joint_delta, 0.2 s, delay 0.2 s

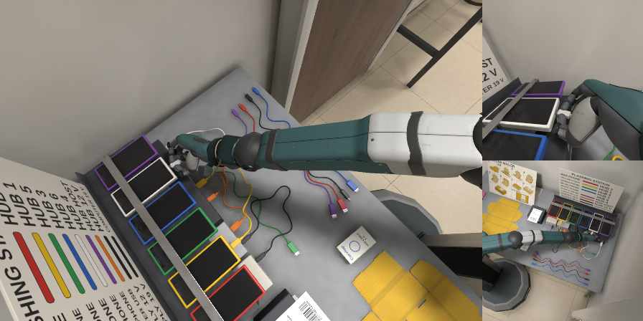R joints -38 94 32 -5 64, 703 546 115, 10 76 -64, 99 -14 -1, 1, tips 16 36 106, 18 59 108, 7 45 63. Torso joints 814. Base. Camera 433 504 719, 27 -16 -95, -63 -77 -5

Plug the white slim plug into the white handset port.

R494517464516497499t504519489i504482488m500500500 B500500500
